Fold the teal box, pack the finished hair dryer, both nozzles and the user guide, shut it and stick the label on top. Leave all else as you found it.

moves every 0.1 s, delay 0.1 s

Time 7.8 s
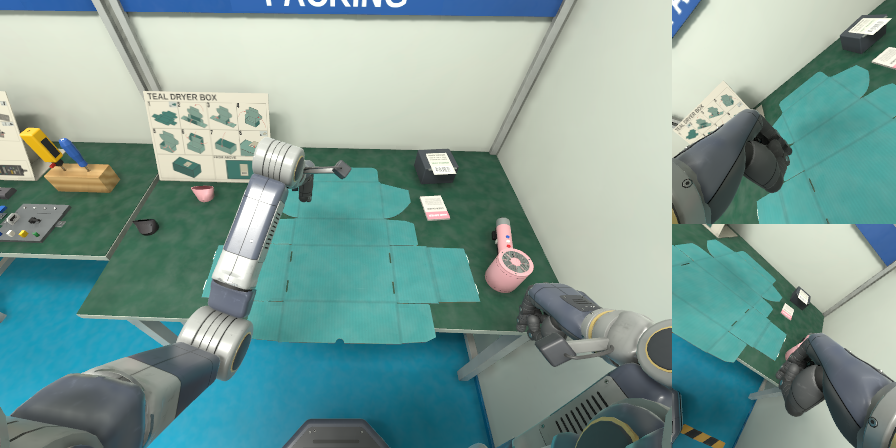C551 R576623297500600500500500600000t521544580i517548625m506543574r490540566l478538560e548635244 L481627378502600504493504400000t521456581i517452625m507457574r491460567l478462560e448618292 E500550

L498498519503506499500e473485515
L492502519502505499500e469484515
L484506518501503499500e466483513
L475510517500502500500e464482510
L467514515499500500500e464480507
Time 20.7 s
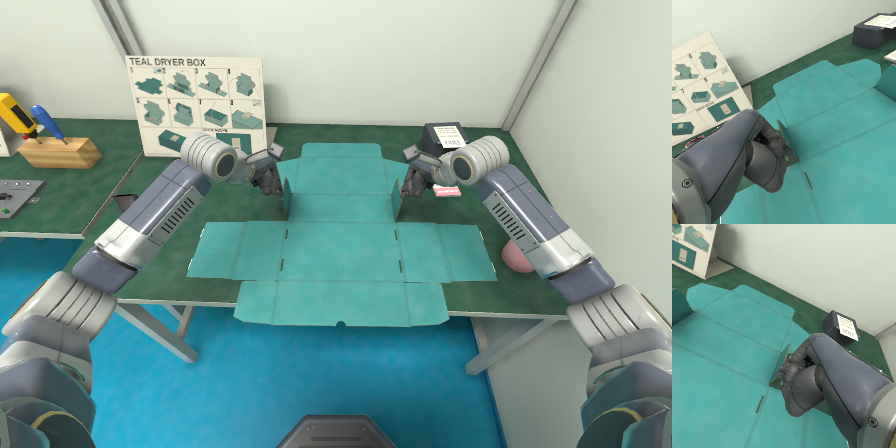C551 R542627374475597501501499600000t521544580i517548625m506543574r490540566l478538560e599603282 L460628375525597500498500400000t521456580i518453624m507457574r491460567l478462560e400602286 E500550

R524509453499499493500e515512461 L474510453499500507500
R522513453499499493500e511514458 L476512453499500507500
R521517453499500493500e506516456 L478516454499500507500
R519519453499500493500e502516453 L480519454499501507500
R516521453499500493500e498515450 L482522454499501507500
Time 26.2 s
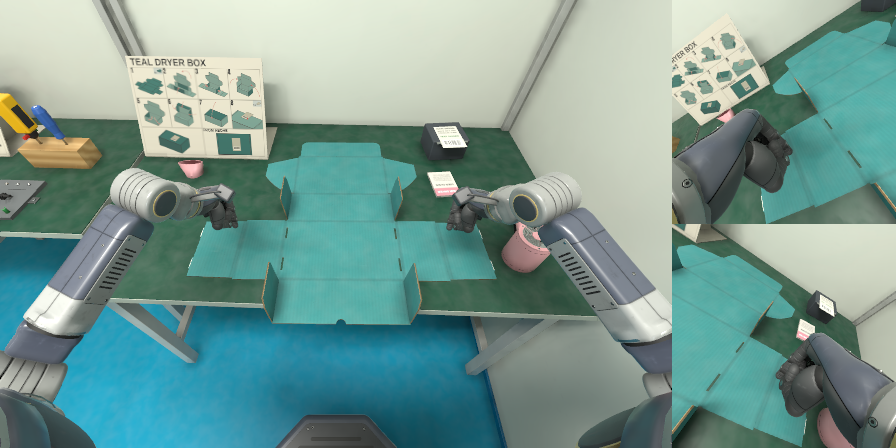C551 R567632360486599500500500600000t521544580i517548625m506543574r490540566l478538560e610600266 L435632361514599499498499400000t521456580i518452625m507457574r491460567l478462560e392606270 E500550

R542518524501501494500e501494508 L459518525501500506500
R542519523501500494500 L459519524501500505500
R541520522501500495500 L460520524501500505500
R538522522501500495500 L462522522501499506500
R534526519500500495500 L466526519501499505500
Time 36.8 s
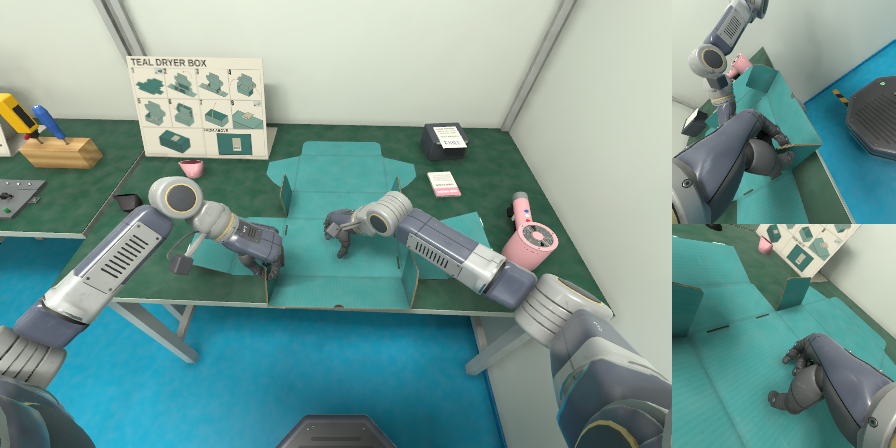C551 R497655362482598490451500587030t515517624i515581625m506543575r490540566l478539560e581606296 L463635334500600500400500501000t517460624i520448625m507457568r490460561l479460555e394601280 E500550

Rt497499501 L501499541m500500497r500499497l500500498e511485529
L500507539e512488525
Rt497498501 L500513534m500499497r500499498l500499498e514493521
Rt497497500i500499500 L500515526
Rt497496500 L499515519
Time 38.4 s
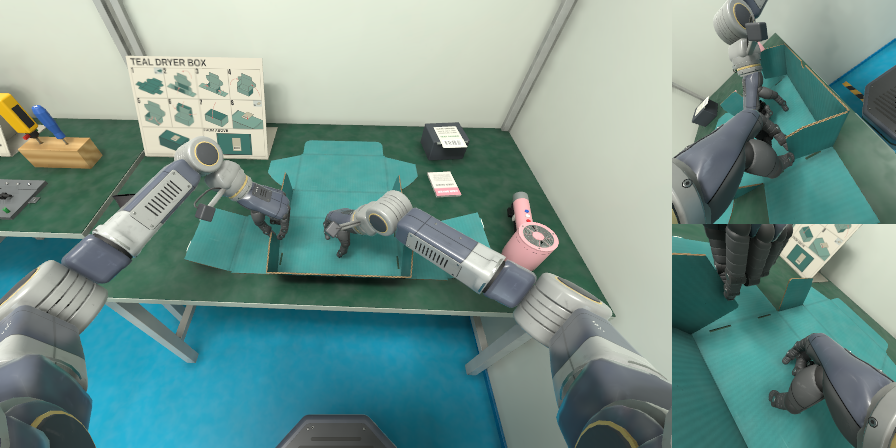C551 R496655362482598490451500587030t515516624i515578625m506543575r490540566l478539560e580606296 L463637357500600500400500501000t516463624i520445625m507455563r491459557l478458551e402594294 E500550

Rt498492500 L501472514508500500500t499513500i497485500m500502507r499501506l500501503e498486507
Rt498491501 L502486526514501500500t499511500i496488500m500501508l500502506e501492505
L501497532517501500500m500500506l500501504e504499504
Ri500502500 L501502534518501499500i497498500m500500505r500500502e505503502
Ri500501500 L501503534519500499500r500500502l500500502e505505501
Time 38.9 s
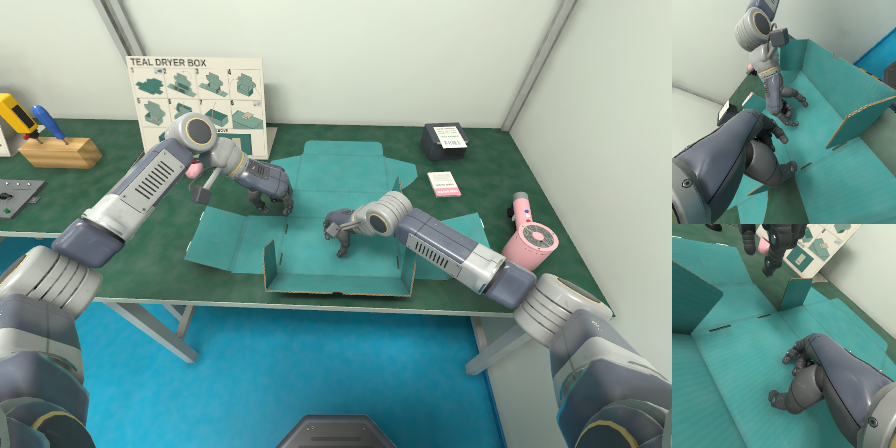C551 R496655362482598490451500587031t515516624i515580625m506543575r490540566l478539560e580606295 L463627373501597525400500502019t515477624i516429625m507456572r490460563l478460557e403591297 E500550

Rt497490500i500499500 L502503534519500500500r500500502
Ri500499500 L502504533519501500500r500500502
L502504534519501500500r500500502l501500501
Rt497489500 L501506535518500499500
L502510534517500499500l501500501
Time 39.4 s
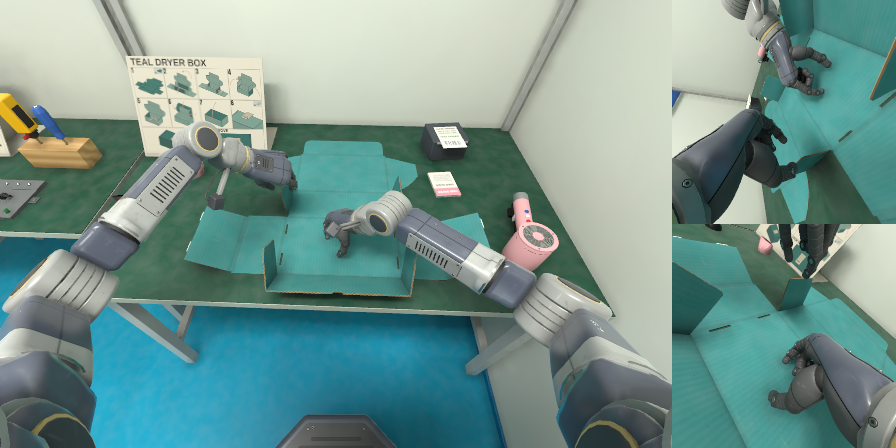C551 R496655362482598490451500587031t515516624i515579625m506543575r490540566l478539560e580606295 L464629393502582557400500503020t515478624i515429625m507457574r490460566l479460559e408596298 E500550

L502518529512500500500
Rt497489500 L502525523507500500500
L501527519
Rt497488500 L501526515e519499510
L501516508e511497507
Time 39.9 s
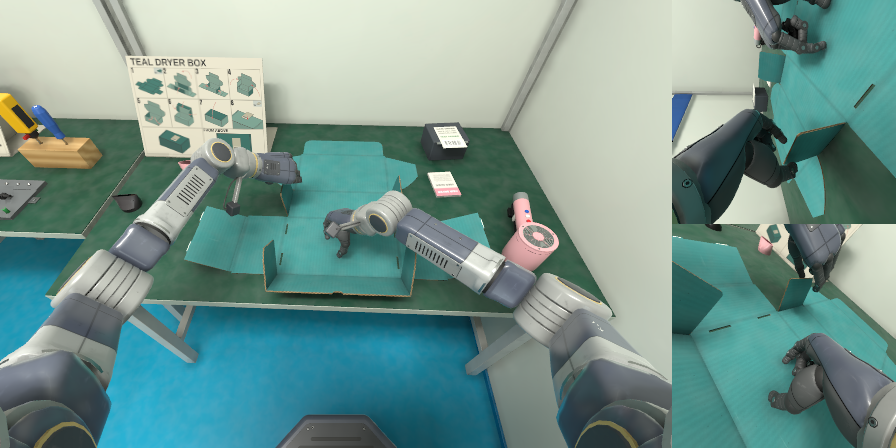C551 R496655362482598490451500587031t515515624i515579625m506543575r490540566l478539560e580606295 L464641406502575566400500503020t515478624i515429625m507457574r490460566l479460559e418598302 E500550

hold
hold
L501499498
Rt497487500 Lt500497500i500503500
Lt500496500i500504500
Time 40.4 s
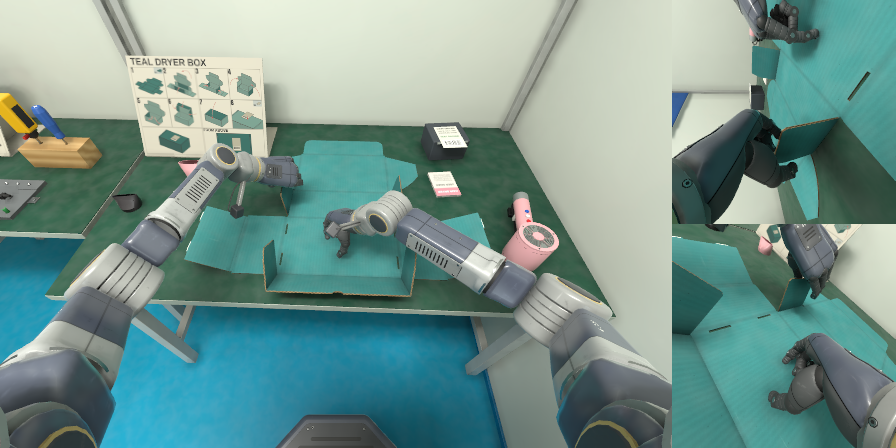C551 R496655362482598490451500587031t515515624i515579625m506543575r490540566l478539560e580606295 L464643407502574567400500503020t515478624i515429625m507457574r490460566l479460559e419598303 E500550

Li500504500
Lt500497500i500504500
Lt500497500i500504500
Li500504500
Lt500497500i500505500
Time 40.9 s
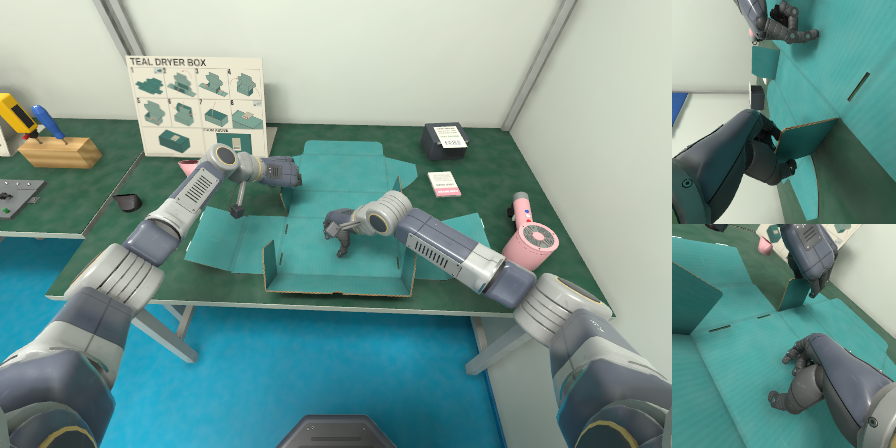C551 R496655362482598490451500587031t515515624i515579625m506543575r490540566l478539560e580606295 L464643407502574567400500503012t515472624i515435625m507457574r490460566l479460559e419598303 E500550

Lt500497500i500505500
Lt500497500i500505500
Rt497486500 Lt500497500i501505500
Lt500497500i501505500
Lt500497500i501505500
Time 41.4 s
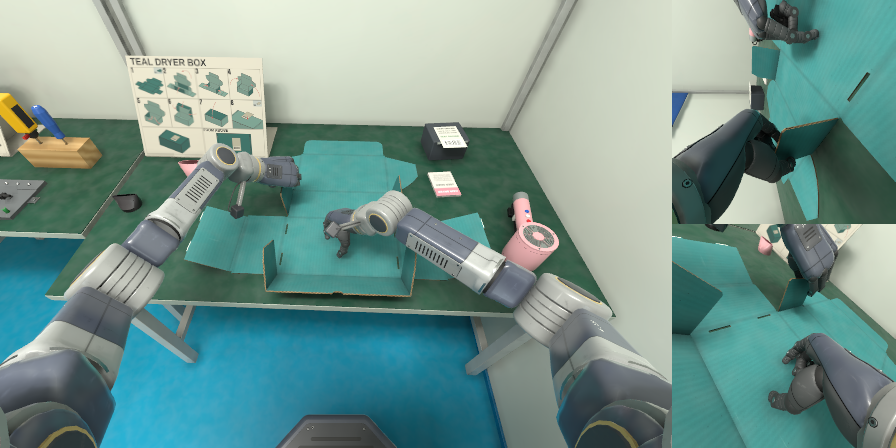C551 R496655362482598490451500587031t515515624i515579625m506543575r490540566l478539560e580606295 L464643407502575567400500503003t515468624i516443626m507457574r490460566l479460559e419598303 E500550

Lt500496500i501505500
Li500505500
Lt500496500
Lt499500500
L501499499t500496499i501505498r500500499
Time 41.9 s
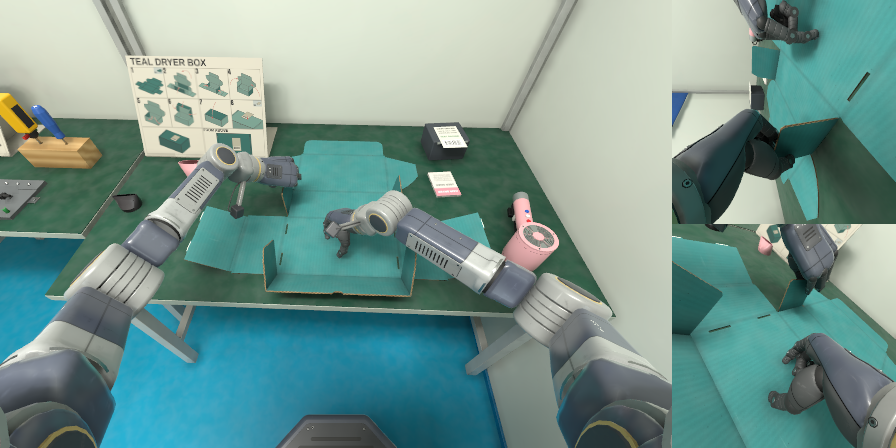C551 R496655362482598490451500587031t515515624i515579625m506543575r490540566l478539560e580606295 L464643407502575567400500503000t515465624i516448626m507457574r490460566l479460559e419598303 E500550

L500494495499500500500t501490497i502511496m500500497r500500497l500500498
L500489490498500501500t502484494i503516493
L500485485497500500500m500500497r500500497l501500497
Rt498493500i500499500 L500483482496500500500t501484494i503516493m500500497r500500497
Rt500505500i501495500m500500499r500500499l501500499 L500483477495500500500m500500497r500500497l501499498
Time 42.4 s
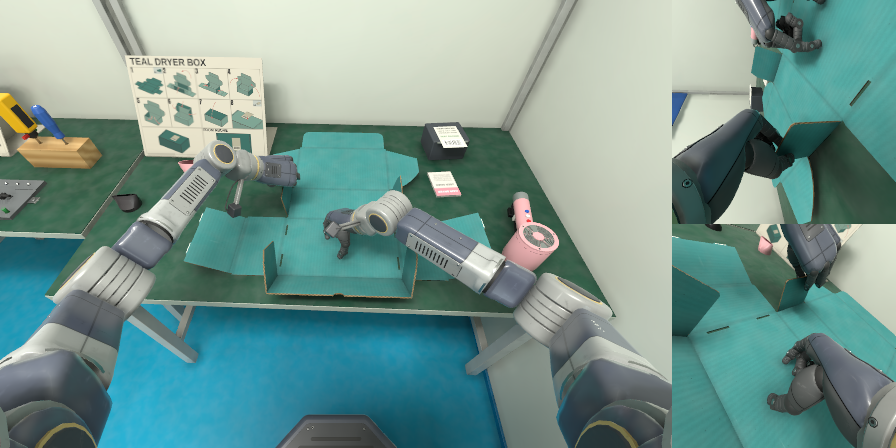C551 R496655362482598490451500587036t515510624i515578625m506543575r490540566l478539560e580606295 L464639402502577564400500503000t516463624i517450625m507457571r490460563l479460557e413598300 E500550

Rt500514499i500491499m500500497r500500497l501500497 L500482473494500500500m500500497r500500497l500500498
Rt501521498i501485498 L500486469493500500500m500500497r500500497l500500498
Rm500500497r500500497 L500491467493500501500e484500488
Rt499518498i500494499m500500497r500500497l501500497 L500497466493500501500m500500497r500499497l500499498e485501487
Rt497502500i498514502m500500502r500500502l500500502 L499502467493501500500e488504487
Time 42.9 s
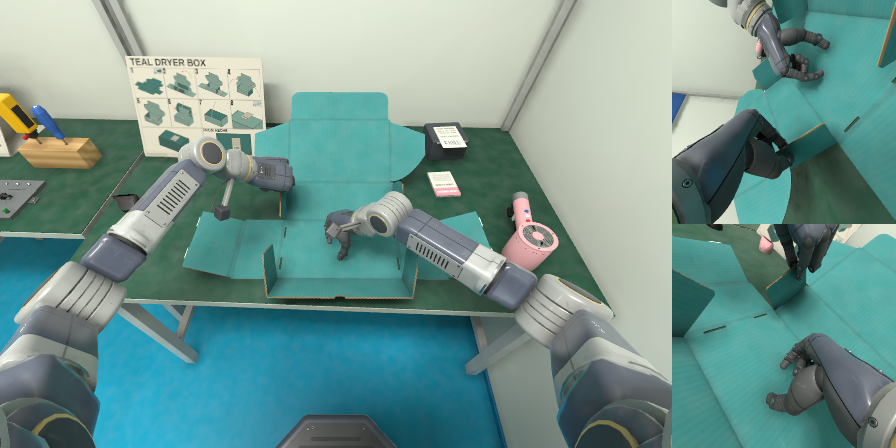C551 R496656361482598489451501587025t518513624i517564623m506543570r490540562l479539557e580606295 L463633385501584554400499503000t515463624i517450625m507456566r490460559l479460553e404599293 E500550

Rm500500502r500500502l500500502 L499507470493501500500e491506487
Rt496501500i499513501l500500502 L500511473493500500500m500499498r500499499l500499498e493507488
Ri499512501m500500502r500500502l500500502 L500513477494500500500e496507490
Ri499511501 L500514481495500501500e498507492
Rt497503501i500510501l500500501 L500511489496500501500m500499499r499499499e500505496
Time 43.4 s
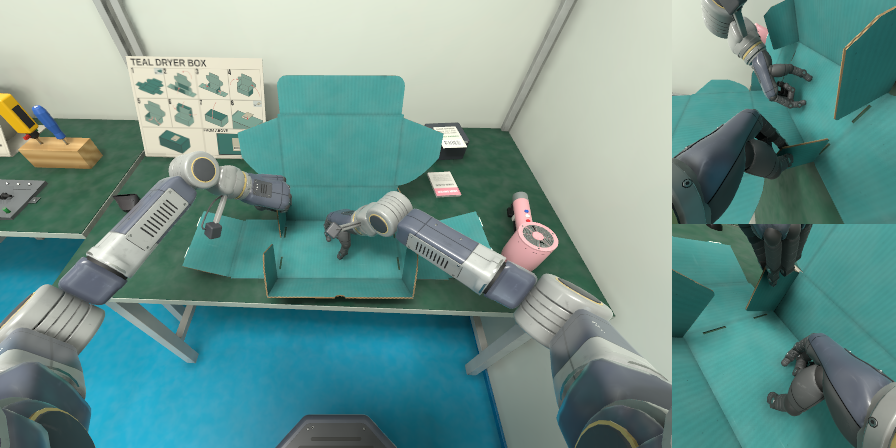C551 R496655362482598490451500587031t516513624i515575625m506543573r490540565l479539559e580606296 L463637373501589546400500503000t514463624i517450625m507455563r490459557l478458551e400602287 E500550

L500508496e501502499
Ri500509500 L500506500e501501500
Rt496504500 Le502501501
Ri499500500
Ri500495500
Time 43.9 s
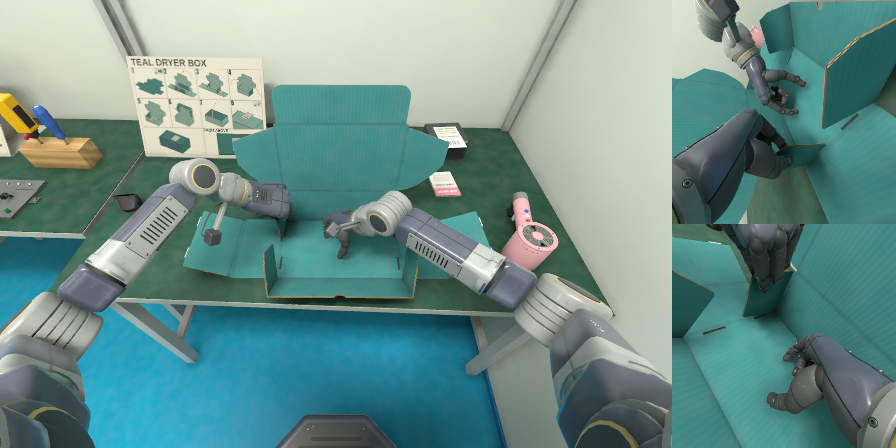C551 R496655362482598489451501587036t515513625i515586626m506543574r490540566l479539560e580606296 L463638371501590544400500503000t514463624i517450625m507455563r490458556l478458551e400603286 E500550

R501506499t496496500i500502500
R502488500t496489500i500508500e504494503 Lt504485495r500499499
R502467501t496487499i500510499e507486508
R500452502501501501500t501491499i500506499e506482511
R501450501t503497500i500501500e505480512
R504450500500502501500t503500500i500498500e506480510
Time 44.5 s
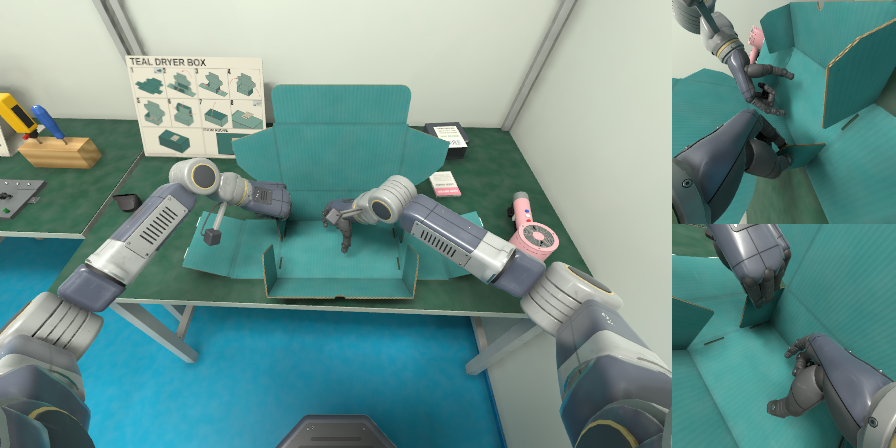C551 R497638362482598490452500588052t513501624i515593625m506543574r490540566l479539560e583599300 L463638370501590544400500503000t515463624i517450625m507455563r490457556l478458551e400603286 E500550

R509454500499504503500e508484505
R518467499499508507500i500499500e514495494
R527480497498511509500
R531489496497512511500
R531492496497513511500
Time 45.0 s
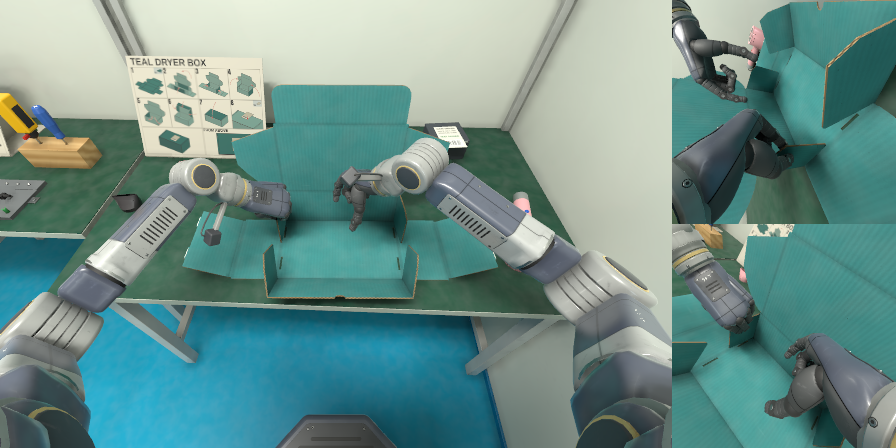C551 R506622362470595491465497593051t515502624i515592625m506543574r490540566l479539560e592598294 L463638370501590544400500503000t515463624i517450625m507455563r490457556l478458551e400603286 E500550

R530493496497513511500
R530492496497512511500
R531492496497512511500e512512473
R531493496498513511500e510512473
R530493496498513511500
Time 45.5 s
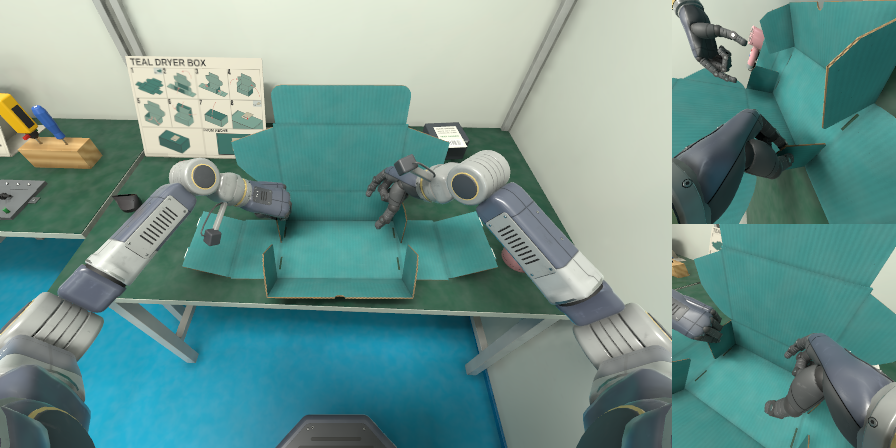C551 R524617360447585498492498600051t515502624i515592625m506543574r490540566l479539560e599606278 L463638370501590544400500503000t515463624i517450625m507455563r490457556l478458551e400603286 E500550

R528493496497511510500
R517496497498506506500
R505499499
hold
hold
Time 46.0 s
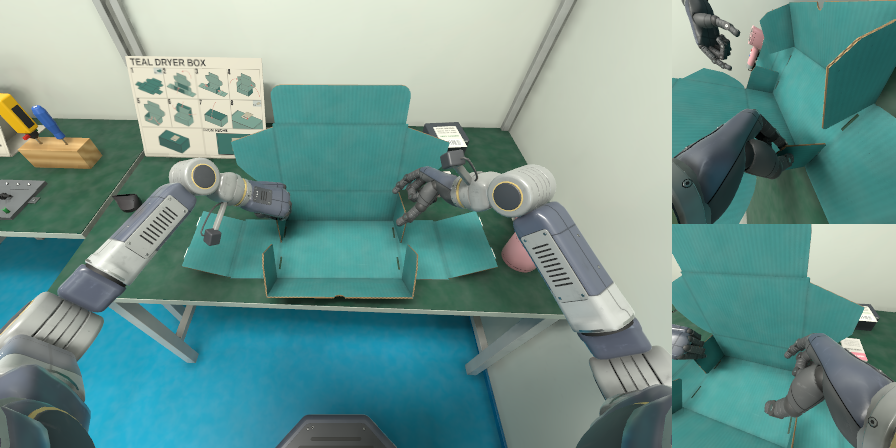C551 R531615359438579502503500600051t515502624i515592625m506543574r490540566l479539560e599610272 L463638370501590544400500503000t515463624i517450625m507455563r490457556l478458551e400603286 E500550

Lt504484494
hold
R500500500
R500501500
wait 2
R500499500500501500500
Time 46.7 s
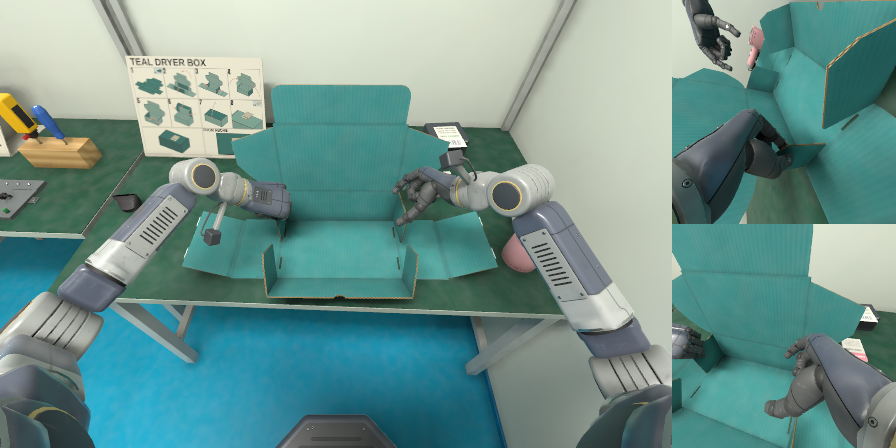C551 R531615359439579502502500600051t515502624i515592625m506543574r490540566l479539560e599610272 L463638370501590544400500503000t515463624i517450625m507455563r490457556l478458551e400603286 E500550

hold
R501502492503499502500
R504505479509497507500
R506505470513497510500e481533444
R506505468514497511500e471532441
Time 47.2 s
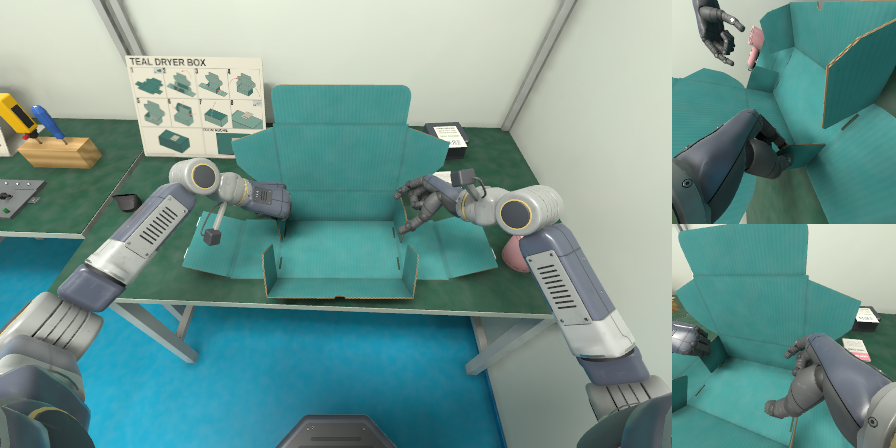C551 R533617350430571510500486599051t515502624i515592625m506543574r490540566l479539560e595619257 L463638370501590544400500503000t515463624i517450625m507455563r490457556l478458551e400603286 E500550

R506506469513497511500
R506507470512497510500e441530454
R505507474511497509500e419528471
R503505480509497507500e406520496
R503505484508497506500e406507517
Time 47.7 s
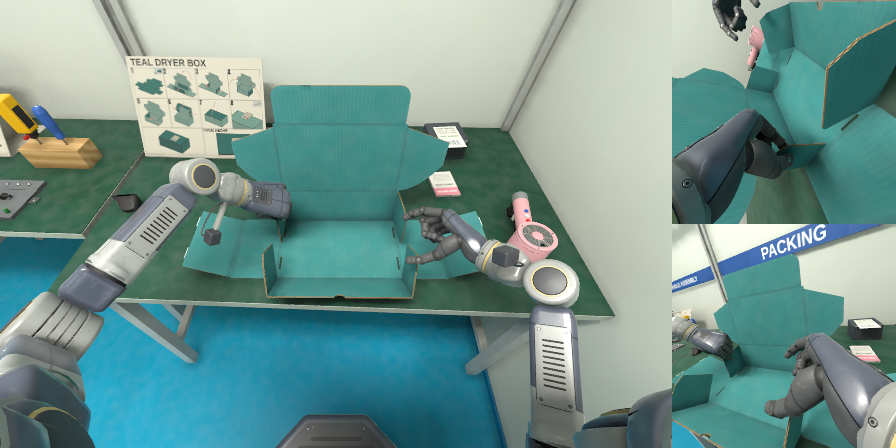C551 R535619339419555521501466594051t515502624i515592625m506543574r490540566l479539560e556634238 L463638371501590544400500503000t515463624i517450625m507455563r490457556l478458551e400603286 E500550

R503507484506497506500e424497522
R500516486504496506500e457494512
R501527492502496507500e488498499
R501527504499495509500e525504489
R501516520497494510500e566507486
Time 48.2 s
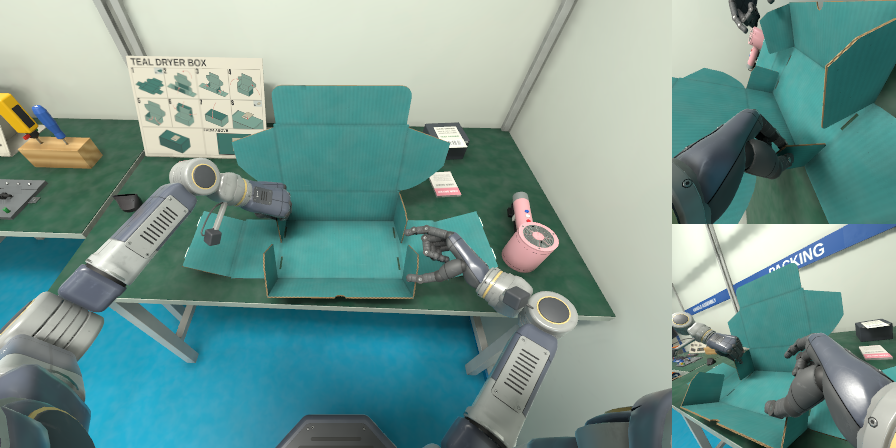C551 R536628336410540518500460591051t515502624i515592625m506543574r490540566l479539560e538634242 L463638371501590544400500503000t515463624i517450625m507455563r490457556l478458551e400603286 E500550

R502507527495495510500e581503493
R502502526493497510500
R502502524492498509500
R500502524493498509500t496501500 Lt505484495
R500504524493498508500t494502500
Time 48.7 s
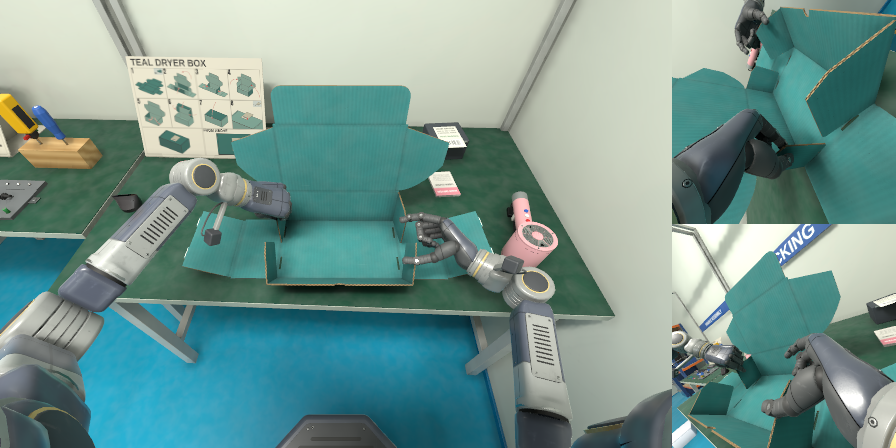C551 R536628350403525507500472596052t520501624i515592625m506543574r490540566l479539560e571632245 L463638371501590544400500503000t515463624i517450625m507455563r490457556l478458551e400603286 E500550

R500507523492498507500t493502500
R500509523492499507500t491502500
R500509522492499507500t490501500
R500511520489500506500t489500499
R499513515486500505500t489500499e512491515
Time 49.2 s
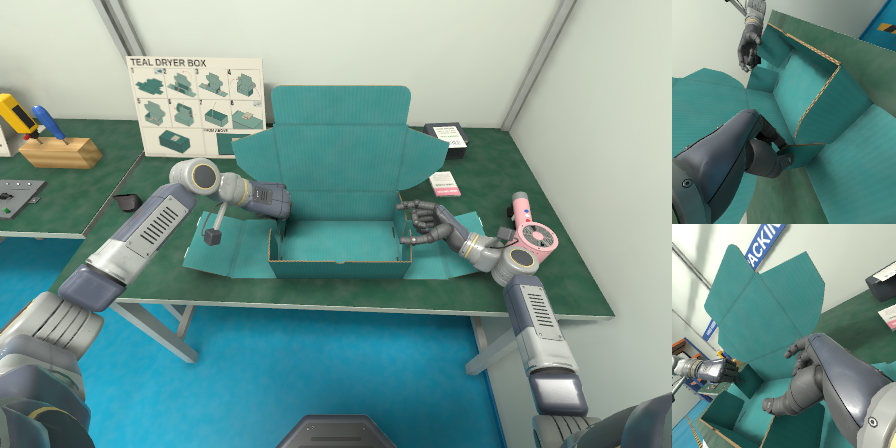C551 R536631362401513502500491600049t518503625i515592625m506543574r490540566l479539560e581627257 L463638371501590544400500503000t515463624i517450625m507455563r490457556l478458551e400603286 E500550

R499513509487500504500
R499512503491500502500t489499499
R499511499
R499510499t490498499
hold
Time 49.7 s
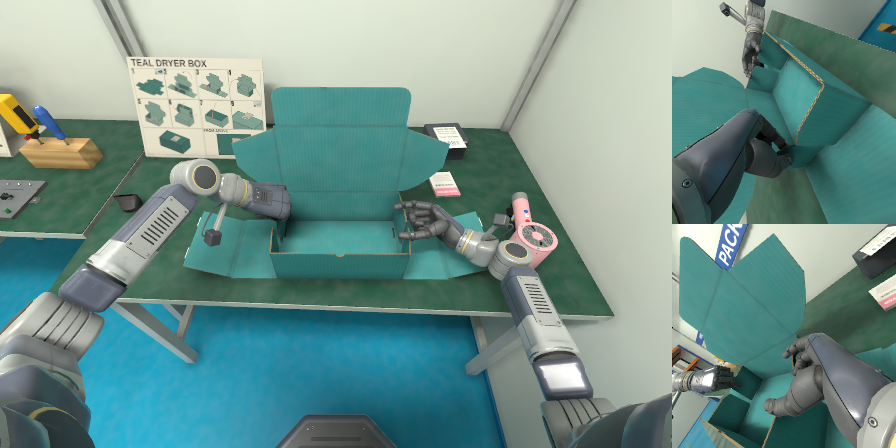C551 R536633364401510501501501600048t517504625i518590626m506543574r490540566l479539560e584625260 L463639371501590544400500503000t516463624i517450625m507455563r490457556l478458551e400603287 E500550

Rt489497499i497503500
hold
Rt488497498i496504499 L499505502t502492497i501508497
Ri494504499 Lt499500500i500501500
Rt495501500i496500500 L499504502500500500500t500502500i500499500
Rt498507500i497494500m500500498r500501498l500500498 L500502502t500503500i500498500
Rt498509500i497492499m500500497r500500497l501500497 L500494498t501503500i500496500
